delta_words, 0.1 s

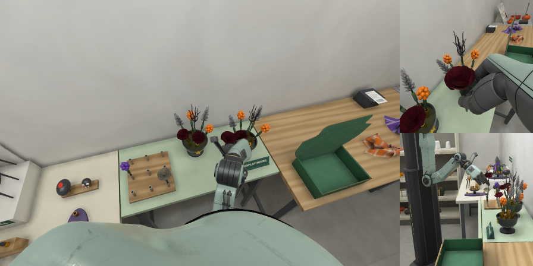R 113 656 422, -32 76 56, 89 5 45, 0, tips 19 43 148, 22 69 150, 8 54 78, -13 51 69. Base. Head 33 53. Camera 936, 0 80 60, 100 0 0

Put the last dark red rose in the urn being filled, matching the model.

R right 48 down 12 away 18 tipaway 3 open 1t501506498i500495499m500500500r500500500 B500500500
